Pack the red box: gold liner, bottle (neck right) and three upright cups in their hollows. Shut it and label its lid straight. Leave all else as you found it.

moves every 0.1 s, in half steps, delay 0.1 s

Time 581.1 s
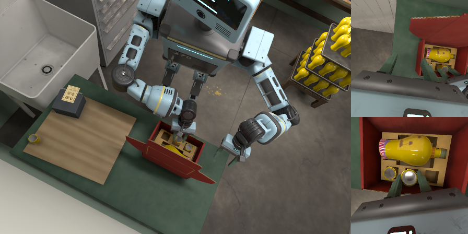C566 R549761322496593463401501514039e480699368 L592725289478590463414500551063e666708340

R498532501
R498534501
R500530500
R500522500
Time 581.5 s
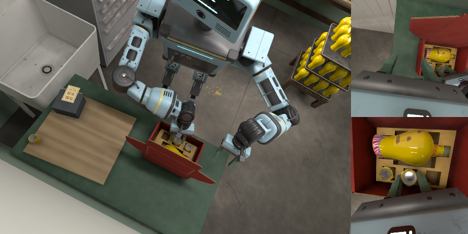C566 R549767322496593463401501514039e480703368 L592725289478590463414500551063e666708340

R500514500
hold
hold
hold
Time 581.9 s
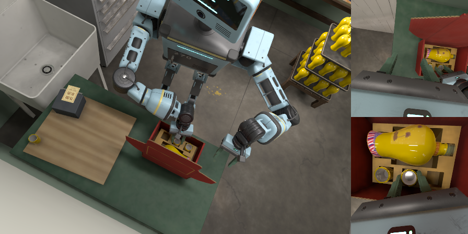C566 R548771322496593463401501514039e480705369 L592725289478590463414500551063e666708340

R500498500500500500515
R500496500
R500490500
R500482500
R498466501
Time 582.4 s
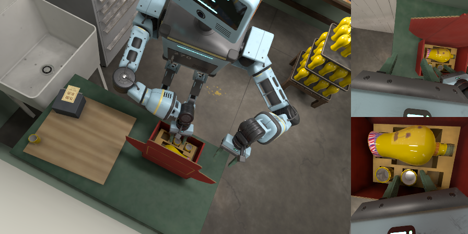C566 R549770322496593463401501514054e480704368 L592725289478590463414500551063e666708340

R494450501
R479440503
R461438506
R434448510e439462520
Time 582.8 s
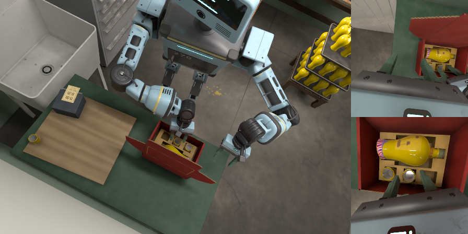C566 R547760322496593463401501514054e477699369 L592725289478590463414500551063e666708340

R412460511
R400470513
R393476513
R391476512501502502500
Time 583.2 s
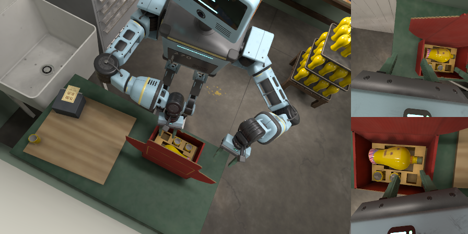C566 R529750324496593463401501514054e461693375 L592725289478590463414500551063e666708340

R392480512501504502500
R392486510500512500500e430486562
R390492506500520500500e440488560
R388498503500528500500e451494555
